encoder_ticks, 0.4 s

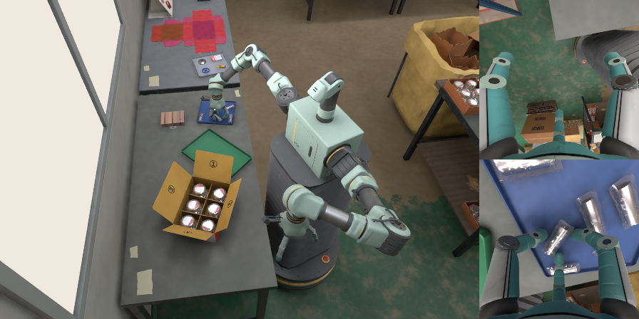R joints 62 98 -107 84 -94 54 -48, 204 -676 839, 0 0 -100, -96 -27 0, 43, tips 0 -30 147, 26 15 146, -26 15 147. L joints 138 62 -111 111 -108 129 -88, 383 342 1241, 0 0 -100, 0 -100 0, 142, tips 0 82 147, 71 -41 147, -71 -41 147. Torso joints 439. Base. Camera 773 745 2345, -28 -56 -78, -89 45 -1
2754,3160,830,3008,980,2658,1503,43,0,-30,147,26,15,146,-26,15,147,3616,2750,786,3308,816,3514,1045,142,0,82,147,71,-41,147,-71,-41,147,439,0,0,2048

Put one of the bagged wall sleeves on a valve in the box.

2753,3158,828,3006,982,2655,1503,25,0,-19,147,16,9,146,-16,9,147,3616,2750,786,3308,816,3514,1045,142,0,82,147,71,-41,147,-71,-41,147,439,0,0,2048
